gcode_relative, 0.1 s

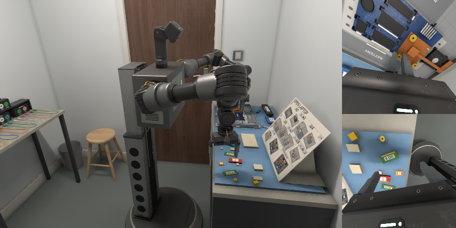R 396 -187 904, 0 0 -100, -93 -36 0, 110. L 491 518 864, 1 0 -100, -44 90 0, 14. Base. Camera 414 -1078 1509, -26 88 -40, 96 27 -4

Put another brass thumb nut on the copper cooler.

T2 G91 G1 X-0.7 Y-0.3 Z-0.1 A0.0 B0.0 C-11.1 S10.2
